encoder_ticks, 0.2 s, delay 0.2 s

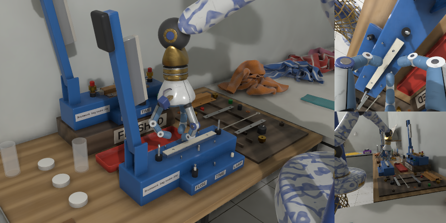R joints -45 31 24 99 -7 59 34, 235 408 107, -15 -6 -99, 79 59 -16, 34, tips 0 -24 132, 20 12 133, -24 14 134. Torso joints 468. Base. Camera -494 504 528, 90 -8 -43, -8 -100 3
1531,2402,2318,3171,1974,2723,2432,34,0,-24,132,20,12,133,-24,14,134,468,0,0,2048

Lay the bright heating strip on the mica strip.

1650,2332,2299,3228,1974,2715,2304,32,0,-24,133,21,12,133,-22,12,133,468,0,0,2048
